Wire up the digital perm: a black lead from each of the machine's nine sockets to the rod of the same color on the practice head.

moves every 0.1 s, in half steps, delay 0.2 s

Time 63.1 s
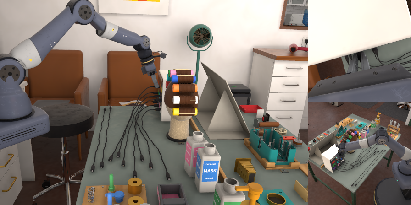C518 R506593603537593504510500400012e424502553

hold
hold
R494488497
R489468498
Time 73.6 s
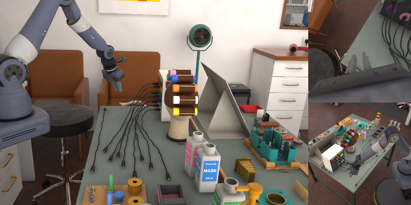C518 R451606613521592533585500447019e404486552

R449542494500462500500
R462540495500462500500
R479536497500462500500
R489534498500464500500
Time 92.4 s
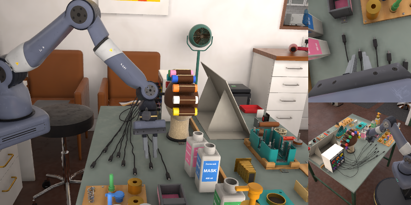C518 R501624473507592461402500482019e443507500

R499516501500506500500
hold
hold
R499498499500500500481
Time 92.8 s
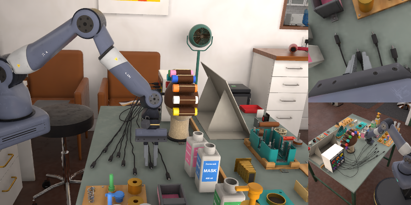C518 R501630473503592461400500491019e445511500

hold
hold
hold
hold
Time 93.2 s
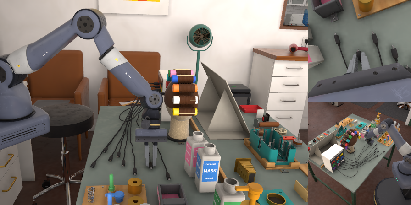C518 R501630473503592461400499491012e445511500

hold
hold
hold
R497500503
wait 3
R499476501500484500500
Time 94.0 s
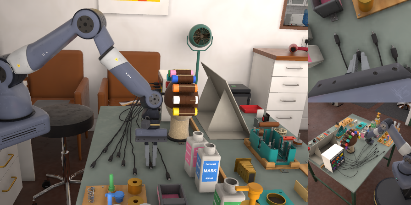C518 R501630473503592460400500491012e445511500

R499450507500468500500
R497430524501462499500
R496422543500462500500
R496418558500462500500
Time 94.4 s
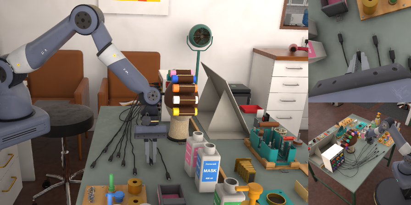C518 R501621475511592462404500473012e440502501

R495422568500462500500
R495424574500462500500
R497424575501462501500
R497422572501462501500
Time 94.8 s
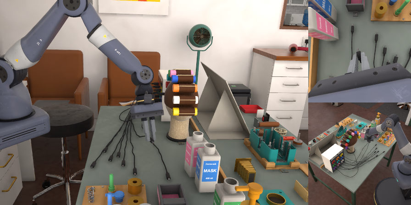C518 R501606488520592466414500450012e429489508

R497422572500462500500
R497424572500462500500
R497424572501462501500
R495422574501462501500
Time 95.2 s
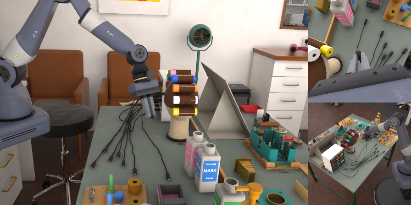C518 R500587506530592474434499425012e417480513

R497424572500462500500
R498424574500460500500
R499428569500462500500
R503434565500462500500
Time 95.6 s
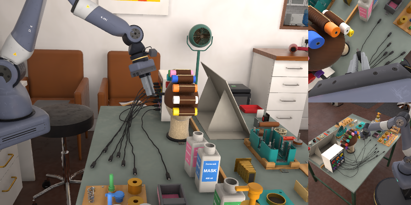C518 R499573520535592482455499410012e407474516

R511446556501462501500
R525470538501462501500
R534492520501464499500
R525500509501476499500
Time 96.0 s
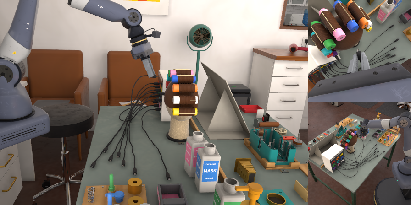C518 R502559534538592494486499401012e404473517

hold
hold
R499500499
hold
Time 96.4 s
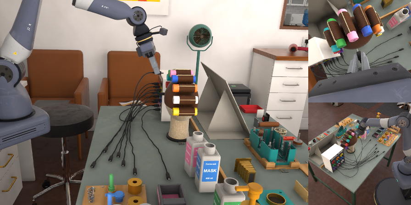C518 R505560535539592499497500400012e405474517

hold
R517502496500486500500
R532502494500472500500
R531502496500480500500
R523500499
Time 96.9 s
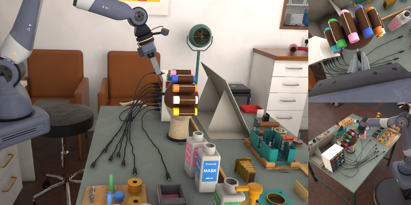C518 R509560534539592503509500400012e408475516

R517500502
R517498502
R518498500
R520498499
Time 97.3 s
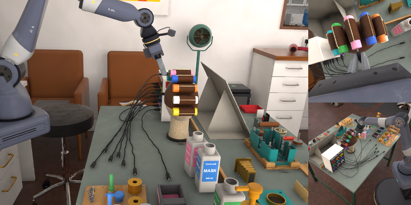C518 R513560535538592503509500400012e412477516

R524498500
R527498500
R521498500500500494500
hold
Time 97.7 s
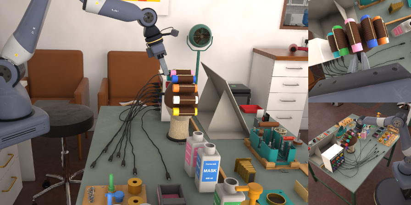C518 R514560535536593503510500400012e415479517

R521500500
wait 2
R511500499
R501500499501500493510
R500500497501500496507
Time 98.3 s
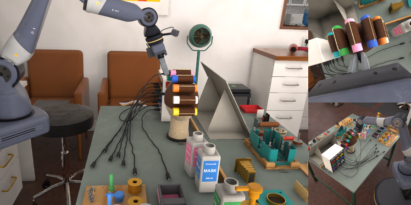C518 R514560535536593503510499400012e414479517

hold
hold
R496494499
R490478499
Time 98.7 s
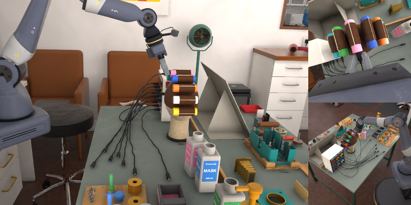C518 R515560535538592504510500400019e414478516

R481462497499502499500
R467466486499516499500
R449482473500530500500
R434502451500538500500
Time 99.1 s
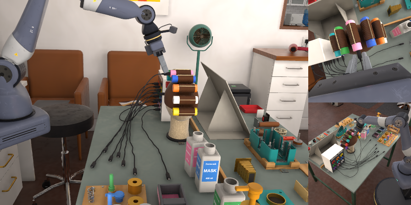C518 R511555533539592501505499400019e408475516

R430518434500538500500
R430532426500538500500
R430542426500540500500
R434552432500540500500
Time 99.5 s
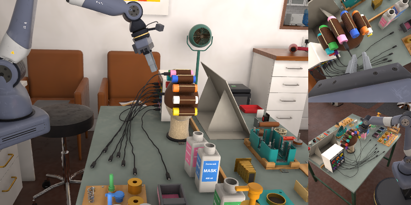C518 R496558520538592491477500403019e397470512

R439564434500538500500
R443568438500538500500
R443572441499538501500
R445574442499538501500
